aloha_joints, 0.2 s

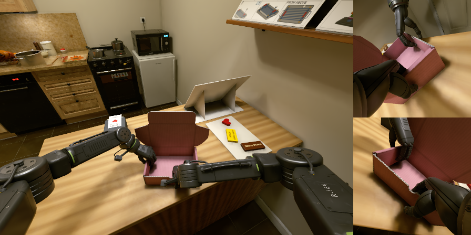R joints 65 31 -100 112 31 -70 95, 436 -21 882, -15 13 -98, 99 5 -14, 23, tips 13 22 105, 18 58 105, 3 57 105, -11 57 102, -24 59 91. L joints 67 31 -90 65 115 -57 -77, 541 106 874, 0 0 -100, 12 99 0, 3, tips 13 -33 102, 14 -49 104, 3 -49 104, -10 -49 101, -24 -49 92. Torso joints 803. Base. Head -4 39. Camera 140 -5 1484, 77 -5 -63, -7 -100 0
[1.163, 0.536, -1.564, 1.138, 2.000, -0.997, -1.352, 0.04, 0.013, -0.033, 0.102, 0.014, -0.049, 0.104, 0.003, -0.049, 0.104, -0.010, -0.049, 0.101, -0.024, -0.049, 0.092, 1.143, 0.535, -1.751, 1.960, 0.542, -1.224, 1.666, 0.28, 0.013, 0.022, 0.105, 0.018, 0.058, 0.105, 0.003, 0.057, 0.105, -0.011, 0.057, 0.102, -0.024, 0.059, 0.091, 0.803, 0.000, 0.000, 0.000, -0.067, 0.680]

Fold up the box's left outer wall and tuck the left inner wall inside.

[1.163, 0.537, -1.565, 1.140, 1.999, -0.994, -1.349, 0.00, 0.018, -0.061, 0.086, 0.017, -0.031, 0.096, 0.004, -0.042, 0.100, -0.010, -0.046, 0.100, -0.025, -0.049, 0.092, 1.233, 0.533, -1.748, 2.021, 0.626, -1.293, 1.719, 0.26, 0.013, 0.022, 0.105, 0.018, 0.055, 0.105, 0.003, 0.056, 0.105, -0.011, 0.057, 0.102, -0.024, 0.059, 0.091, 0.802, 0.000, 0.000, 0.000, -0.067, 0.681]
